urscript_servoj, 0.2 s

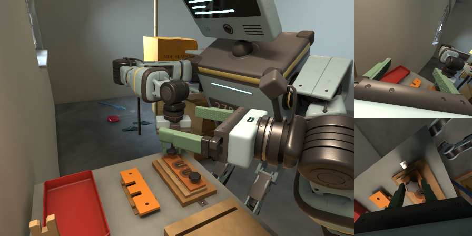R joints 122 25 -93 121 -91 88 -143, 388 -57 70, 1 0 -100, -86 52 -1, 42. L joints 75 30 -4 101 -78 74 -33, 565 182 307, 29 -96 -7, -96 -29 1, 110. Torso joints 353. Base. Camera 800 417 453, -62 -68 -38, -75 66 4
servoj([2.1328, 0.4359, -1.6154, 2.1114, -1.5825, 1.5304, -2.4939]) # right
rq_move(158) # right
servoj([1.3080, 0.5198, -0.0710, 1.7710, -1.3552, 1.2984, -0.5827]) # left
rq_move(0) # left
set_torso([0.353])
set_base([0.000, 0.000, 0.0000])

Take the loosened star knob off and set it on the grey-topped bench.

servoj([2.1298, 0.4324, -1.6248, 2.1090, -1.5872, 1.5267, -2.1351]) # right
servoj([1.3004, 0.5190, -0.0703, 1.7708, -1.3552, 1.2979, -0.5877]) # left
set_torso([0.355])
set_base([0.000, 0.000, 0.0001])
